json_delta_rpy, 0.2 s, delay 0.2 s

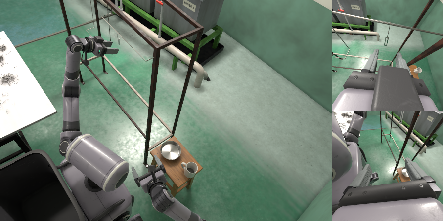R 245 -94 1069, 28 83 -48, 96 -19 22, 94. L 445 471 1196, 88 -2 -48, -2 -100 0, 50. Camera -24 -394 2037, 43 39 -81, 77 -62 11

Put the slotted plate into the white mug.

{"left": {"position": {"x": 0.4, "y": 0.5, "z": 0.6}}}
